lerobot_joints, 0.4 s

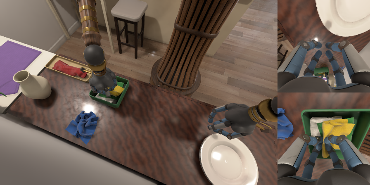R joints 48 95 -121 82 98 -58 -103, 759 -404 66, 5 0 -100, -70 72 -3, 8, tips 0 -15 176, 12 1 175, 2 13 176, -12 -2 175. L joints 45 89 -107 91 98 -56 -94, 756 187 116, 9 -30 -95, 73 66 -14, 24, tips 0 22 179, 22 0 179, 0 -22 179, -22 0 179. Torso joints 355. Base. Camera 1036 -112 745, -44 -15 -88, -35 93 2
{"right_j1.pos": 48.3, "right_j2.pos": 94.9, "right_j3.pos": -120.7, "right_j4.pos": 82.5, "right_j5.pos": 98.2, "right_j6.pos": -57.6, "right_j7.pos": -103.0, "right_grip.pos": 4, "right_thumb_x.pos": 0.0, "right_thumb_y.pos": -14.7, "right_thumb_z.pos": 176.1, "right_index_x.pos": 12.3, "right_index_y.pos": 1.0, "right_index_z.pos": 175.2, "right_middle_x.pos": 1.6, "right_middle_y.pos": 13.2, "right_middle_z.pos": 175.6, "right_ring_x.pos": -12.4, "right_ring_y.pos": -1.6, "right_ring_z.pos": 175.3, "left_j1.pos": 45.1, "left_j2.pos": 89.1, "left_j3.pos": -107.4, "left_j4.pos": 91.3, "left_j5.pos": 98.0, "left_j6.pos": -56.4, "left_j7.pos": -94.3, "left_grip.pos": 12, "left_thumb_x.pos": 0.0, "left_thumb_y.pos": 21.7, "left_thumb_z.pos": 178.9, "left_index_x.pos": 22.1, "left_index_y.pos": -0.1, "left_index_z.pos": 179.0, "left_middle_x.pos": 0.3, "left_middle_y.pos": -21.9, "left_middle_z.pos": 178.9, "left_ring_x.pos": -22.0, "left_ring_y.pos": 0.4, "left_ring_z.pos": 179.2, "t1.pos": 355.2, "forward.pos": 0.0, "left.pos": 0.0, "turn_left.pos": 0.0}

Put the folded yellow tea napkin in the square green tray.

{"right_j1.pos": 50.0, "right_j2.pos": 95.5, "right_j3.pos": -121.2, "right_j4.pos": 86.1, "right_j5.pos": 93.3, "right_j6.pos": -52.8, "right_j7.pos": -98.8, "right_grip.pos": 10, "right_thumb_x.pos": 0.0, "right_thumb_y.pos": -21.3, "right_thumb_z.pos": 178.2, "right_index_x.pos": 20.9, "right_index_y.pos": 0.0, "right_index_z.pos": 177.8, "right_middle_x.pos": -0.4, "right_middle_y.pos": 20.7, "right_middle_z.pos": 178.1, "right_ring_x.pos": -21.0, "right_ring_y.pos": 0.4, "right_ring_z.pos": 177.9, "left_j1.pos": 45.1, "left_j2.pos": 89.1, "left_j3.pos": -107.4, "left_j4.pos": 91.3, "left_j5.pos": 98.0, "left_j6.pos": -56.4, "left_j7.pos": -94.3, "left_grip.pos": 12, "left_thumb_x.pos": 0.0, "left_thumb_y.pos": 21.7, "left_thumb_z.pos": 179.0, "left_index_x.pos": 21.9, "left_index_y.pos": -0.1, "left_index_z.pos": 179.1, "left_middle_x.pos": 0.3, "left_middle_y.pos": -21.8, "left_middle_z.pos": 179.1, "left_ring_x.pos": -21.8, "left_ring_y.pos": 0.4, "left_ring_z.pos": 179.2, "t1.pos": 355.2, "forward.pos": 0.0, "left.pos": 0.0, "turn_left.pos": 0.0}
